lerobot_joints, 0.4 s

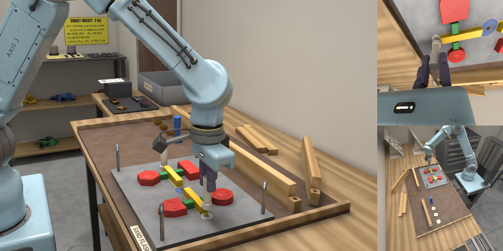R joints 32 27 3 107 -16 53 -42, 474 -239 101, 0 0 -100, 0 100 0, 19. Torso joints 457. Base. Camera 162 -840 445, 39 86 -32, 91 -41 1
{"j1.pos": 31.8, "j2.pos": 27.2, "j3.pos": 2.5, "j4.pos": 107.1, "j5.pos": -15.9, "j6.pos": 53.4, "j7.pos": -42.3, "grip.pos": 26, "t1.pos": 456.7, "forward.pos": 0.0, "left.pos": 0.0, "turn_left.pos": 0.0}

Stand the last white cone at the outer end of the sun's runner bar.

{"j1.pos": 31.9, "j2.pos": 27.6, "j3.pos": 2.5, "j4.pos": 107.3, "j5.pos": -15.7, "j6.pos": 52.7, "j7.pos": -42.2, "grip.pos": 0, "t1.pos": 456.7, "forward.pos": 0.0, "left.pos": 0.0, "turn_left.pos": 0.0}
